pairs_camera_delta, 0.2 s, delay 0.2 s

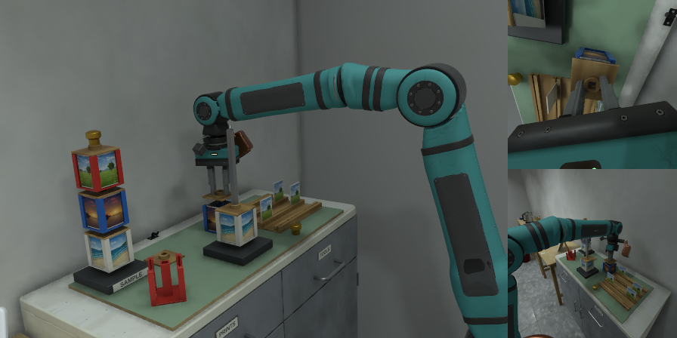R -93 57 1342, 5 97 25, -97 -1 24, 26. Camera 520, -6 -96 -26

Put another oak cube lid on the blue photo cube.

position x=-1 y=+6 z=+0 rotation rx=+0.0 ry=+0.1 rz=+0.0 grip=-25
